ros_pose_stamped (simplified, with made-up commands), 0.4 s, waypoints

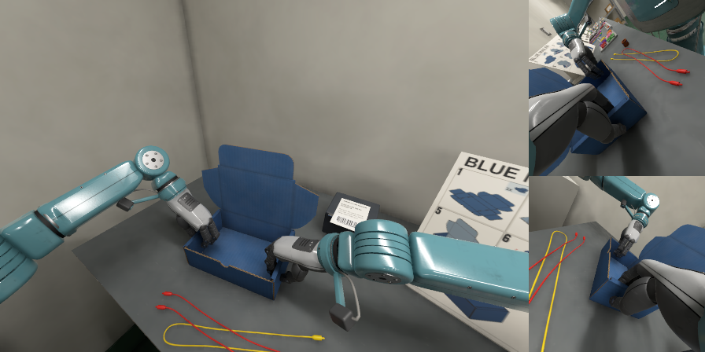R 484 12 840, 7 19 -98, 53 82 20, 5, tips 13 45 122, 21 62 124, 4 69 124. L 556 216 831, 3 -1 -100, 27 96 0, 3, tips 12 -37 123, 17 -55 123, 3 -56 123. Base. Head 8 31. Camera 217 11 1244, 85 12 -52, 13 -99 0
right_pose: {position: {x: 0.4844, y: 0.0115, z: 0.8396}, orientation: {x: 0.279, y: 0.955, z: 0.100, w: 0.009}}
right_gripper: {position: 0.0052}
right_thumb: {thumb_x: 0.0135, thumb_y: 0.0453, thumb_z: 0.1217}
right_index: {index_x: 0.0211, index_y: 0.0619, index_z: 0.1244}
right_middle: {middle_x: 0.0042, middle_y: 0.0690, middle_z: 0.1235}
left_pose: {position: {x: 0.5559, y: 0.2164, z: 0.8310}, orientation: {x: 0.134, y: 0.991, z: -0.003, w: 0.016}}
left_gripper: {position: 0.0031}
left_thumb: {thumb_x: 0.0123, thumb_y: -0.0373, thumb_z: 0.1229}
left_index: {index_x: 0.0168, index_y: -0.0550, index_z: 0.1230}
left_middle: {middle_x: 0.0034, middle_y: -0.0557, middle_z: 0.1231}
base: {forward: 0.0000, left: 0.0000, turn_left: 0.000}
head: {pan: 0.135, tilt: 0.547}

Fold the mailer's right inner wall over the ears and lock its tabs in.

right_pose: {position: {x: 0.4872, y: 0.0133, z: 0.8330}, orientation: {x: 0.279, y: 0.957, z: 0.081, w: 0.011}}
right_gripper: {position: 0.0003}
right_thumb: {thumb_x: 0.0195, thumb_y: 0.0672, thumb_z: 0.1107}
right_index: {index_x: 0.0202, index_y: 0.0466, index_z: 0.1182}
right_middle: {middle_x: 0.0042, middle_y: 0.0660, middle_z: 0.1225}
left_pose: {position: {x: 0.5544, y: 0.2165, z: 0.8112}, orientation: {x: 0.135, y: 0.991, z: 0.000, w: 0.006}}
left_gripper: {position: 0.0000}
left_thumb: {thumb_x: 0.0189, thumb_y: -0.0673, thumb_z: 0.1088}
left_index: {index_x: 0.0200, index_y: -0.0379, index_z: 0.1154}
left_middle: {middle_x: 0.0047, middle_y: -0.0470, middle_z: 0.1192}
base: {forward: 0.0000, left: 0.0001, turn_left: 0.000}
